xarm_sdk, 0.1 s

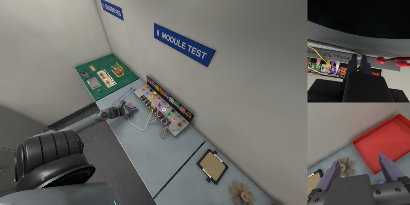R 453 -431 223, 68 -30 -67, -41 -91 0, 94. L 386 533 19, 86 -5 -50, 6 100 0, 11. Base. Head 50 55. Camera 206 56 800, 37 45 -82, 77 -64 0
right.set_servo_cartesian([453.5, -430.8, 223.4, 179.7, -47.8, -23.8])
right.set_gripper_position(850)
left.set_servo_cartesian([386.4, 532.7, 19.4, -179.8, 59.9, 176.9])
left.set_gripper_position(104)
base.move(0.0, 0.0, 0.0)
head.move(50.5, 54.8)

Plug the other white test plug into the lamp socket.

left.set_servo_cartesian([386.4, 532.7, 30.9, -179.8, 59.9, 176.9])
left.set_gripper_position(0)
